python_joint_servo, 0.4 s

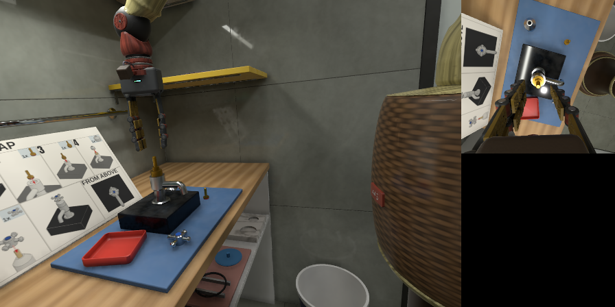R joints 6 35 23 73 -1 48 73, 712 -77 1047, 0 -1 -100, -98 -19 0, 47. Torso joints 378. Base. Camera 366 474 1131, 24 -95 -21, -97 -22 -9
arm.servo_j([0.112, 0.617, 0.410, 1.272, -0.009, 0.833, 1.269])
arm.gripper.move(0.047)
torso.move(0.378)
base.move(0.000, 0.000, 0.000)

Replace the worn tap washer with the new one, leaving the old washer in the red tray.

arm.servo_j([0.110, 0.617, 0.418, 1.279, 0.000, 0.814, 1.297])
